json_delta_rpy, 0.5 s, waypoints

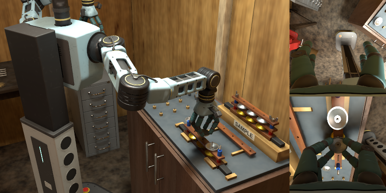R 188 -570 111, 0 0 -100, -86 50 0, 20, tips 19 -17 131, 19 19 131, -19 18 131, -19 -17 131. L 362 172 332, 0 0 -100, 0 -100 0, 112, tips 19 66 131, 19 -66 131, -19 -66 131, -19 66 131. Base. Camera -776 -1010 831, 70 53 -48, 59 -81 -2

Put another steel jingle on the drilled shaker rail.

{"right": {"position": {"x": -0.6, "y": -0.2, "z": -23.4}, "grip": 0.04, "thumb": {"thumb_x": -0.5, "thumb_y": 8.3, "thumb_z": -2.9}, "index": {"index_x": 0.0, "index_y": -13.3, "index_z": -4.9}, "middle": {"middle_x": 0.0, "middle_y": -13.0, "middle_z": -4.2}, "ring": {"ring_x": 0.0, "ring_y": 12.9, "ring_z": -4.8}}, "left": {"position": {"x": 0.0, "y": -0.1, "z": 0.0}, "rotation": {"roll": 0.0, "pitch": -0.1, "yaw": 0.0}}, "base": {"forward": -0.1, "left": 0.1, "turn_left": 0.0}}
